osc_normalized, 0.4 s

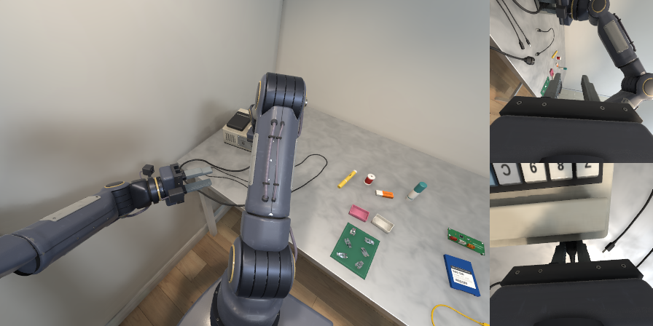R 301 -668 48, -2 -14 -99, -99 -10 3, 19. L 308 -336 231, -52 -84 -16, -7 -15 99, 40. Camera 13 -65 722, 35 -57 -75, -85 -53 0

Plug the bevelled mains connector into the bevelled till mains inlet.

[0.003, -0.042, 0.003, 0.000, 0.000, -0.001, 1.00, 0.000, 0.000, 0.000, 0.000, 0.000, -0.001, 0.28]
